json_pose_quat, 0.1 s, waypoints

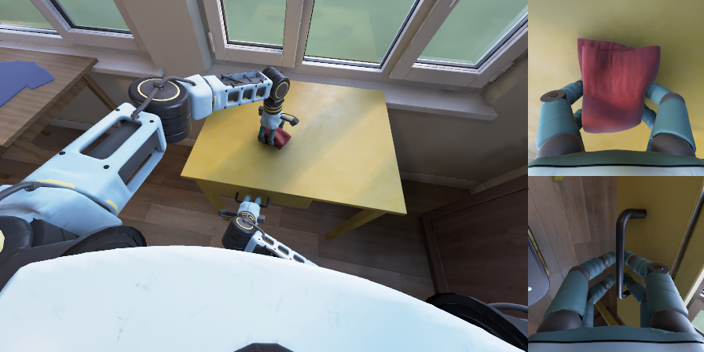R 327 92 625, 62 1 -78, 78 0 62, 1, tips 18 -5 131, 19 12 133, -19 12 133, -19 -6 131. L 581 72 716, 0 0 -100, -96 29 0, 47, tips 19 29 131, 19 -35 132, -19 -32 131, -19 31 131. Base. Camera 118 13 1262, 47 9 -88, 19 -98 0
{"right": {"position": [0.327, 0.092, 0.625], "rotation": [0.230, 0.666, 0.670, 0.234], "gripper": 0.001, "thumb": [0.018, -0.005, 0.131], "index": [0.019, 0.012, 0.133], "middle": [-0.019, 0.012, 0.133], "ring": [-0.019, -0.006, 0.131]}, "left": {"position": [0.581, 0.072, 0.716], "rotation": [0.000, -0.598, 0.802, -0.001], "gripper": 0.047, "thumb": [0.019, 0.029, 0.131], "index": [0.019, -0.035, 0.132], "middle": [-0.019, -0.032, 0.131], "ring": [-0.019, 0.031, 0.131]}, "base": [0.000, 0.000, 0.000]}

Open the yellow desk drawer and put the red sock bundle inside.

{"right": {"position": [0.288, 0.091, 0.624], "rotation": [0.226, 0.662, 0.676, 0.232], "gripper": 0.000, "thumb": [0.018, 0.006, 0.124], "index": [0.019, -0.011, 0.120], "middle": [-0.019, -0.011, 0.120], "ring": [-0.019, 0.010, 0.121]}, "left": {"position": [0.581, 0.072, 0.719], "gripper": 0.029, "thumb": [0.019, 0.023, 0.131], "index": [0.019, -0.023, 0.132], "middle": [-0.019, -0.020, 0.131], "ring": [-0.019, 0.020, 0.131]}}
